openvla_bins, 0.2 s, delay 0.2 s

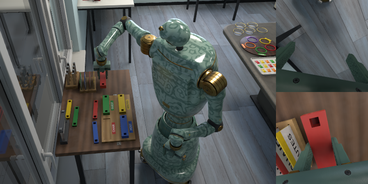R -241 -103 1887, -2 75 67, 99 -6 9, 39. L 203 388 1586, -2 75 66, 78 42 -46, 110. Base. Camera 2029, 2 -74 -67

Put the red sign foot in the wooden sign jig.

133 151 100 128 128 128 68 128 128 128 128 128 128 255 128 128 128
